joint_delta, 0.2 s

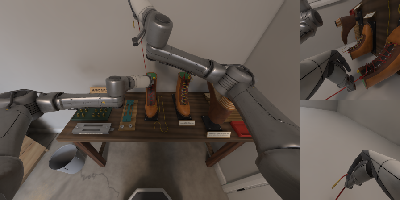R joints 82 33 -55 97 -15 -50 62, 746 71 609, 95 20 -22, 12 42 90, 0, tips 18 40 124, 20 54 124, 7 48 68, -11 46 61. L joints 66 54 -74 120 2 -37 3, 685 28 290, 95 -7 -31, 7 100 0, 5, tips 17 -35 122, 18 -66 124, 7 -47 80, -11 -43 71. Torso joints 671. Base. Head 0 42. Camera 140 1 617, 74 0 -67, 0 -100 0

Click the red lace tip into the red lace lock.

R503499500497502501499500t502512495i501494497m500499500r500499500 L500500500500500500500499t500500500i501500500m500500500r500500499 B500500500
